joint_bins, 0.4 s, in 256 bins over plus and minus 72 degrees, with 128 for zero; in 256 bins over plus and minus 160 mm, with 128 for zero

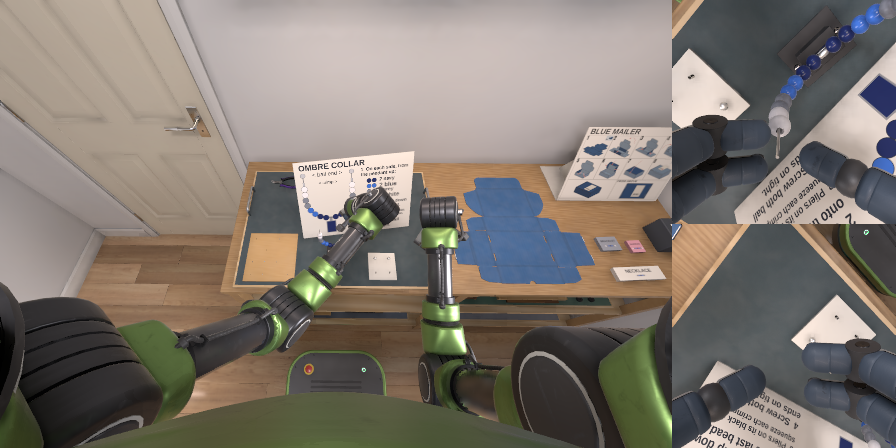R joints 1 -3 117 -25 -83 -143, 480 -274 1028, -1 0 -100, -74 67 0, 20, tips 0 -19 129, 12 18 131, -12 18 131. L joints -39 21 78 -39 -91 -103, 531 -58 976, 0 0 -100, 75 66 0, 16, tips 0 17 129, 12 -16 130, -12 -16 131. Torso joints 780. Base. Camera 100 -1 1769, 50 1 -87, 1 -100 0

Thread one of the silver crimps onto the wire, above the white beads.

128 128 128 128 128 128 41 128 128 128 128 128 128 128 128 128 128 128 132 128 124 125 40 128 129 129 128 128 128 128 128 128 128 128 128 128
